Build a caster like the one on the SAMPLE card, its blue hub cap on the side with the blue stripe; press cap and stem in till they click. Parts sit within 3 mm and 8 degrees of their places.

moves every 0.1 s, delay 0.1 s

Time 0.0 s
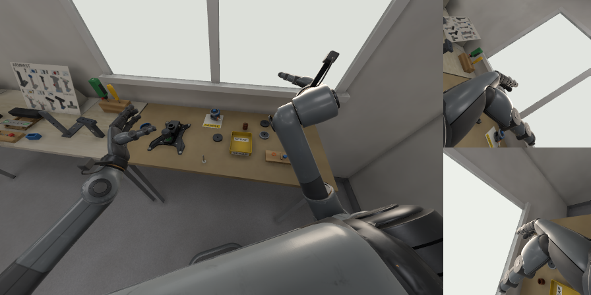C551 R562561371470514594591535524096t517487622i529606624m506607625r482607621e580616271 L438577341569483571572505431096t517513622i529394624m506393625r482393621e388596212

hold
B502500496
B508500485
B515500470
R501502503 L501501503 B522499455
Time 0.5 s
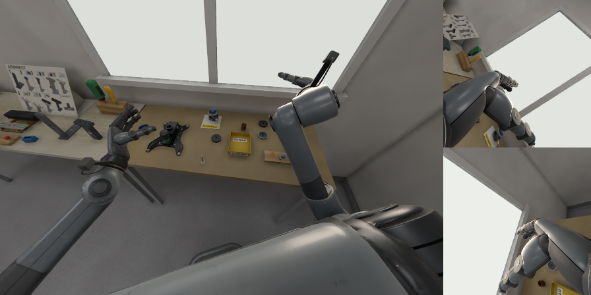C551 R562561371470513594591535524096t517487622i529606624m506607625r482607621e580616273 L438577341569483571572505431096t517513622i529394624m506393625r482393621e389597211

R502502503 B529498443
L502501503 B534498434
L502500502 B537498430
B537497428
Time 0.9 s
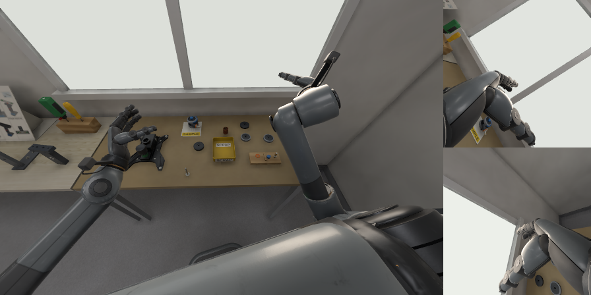C551 R562561370470514594591535524096t517487622i529606624m506607625r482607621e579616271 L438577341569483571572505431096t517513622i529394623m506393625r482393621e389597207

R501500500 B537497427
B535497432
B533498440
B528498449
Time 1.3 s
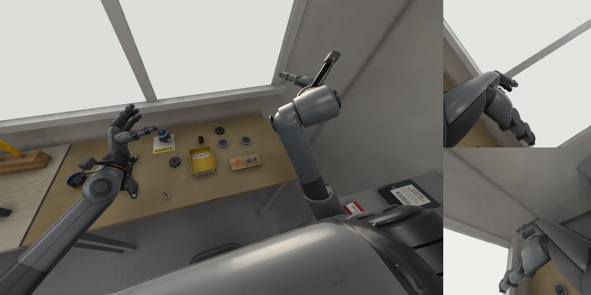C551 R562561370470514594591535524096t517487622i529606623m506607625r482607621e580616271 L438577341569483571572505431096t517513622i529394623m506393625r482393621e389597208

B521499461
R499499498 L499499498 B514499474
R499498497 B506499489
R498498497 L498499496
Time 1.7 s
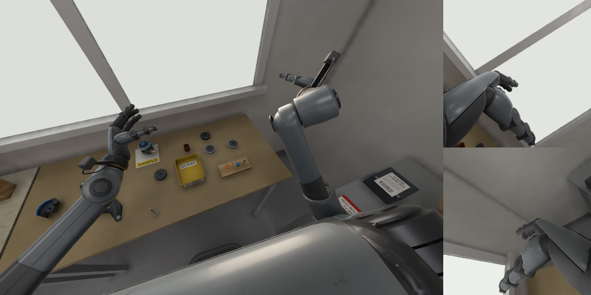C551 R562562370470514594591535524096t517487622i529606623m506607625r482607621e580616270 L438577341569483571572504431096t517513622i529394623m506393625r482393621e388597211

hold
hold
L501500501
hold
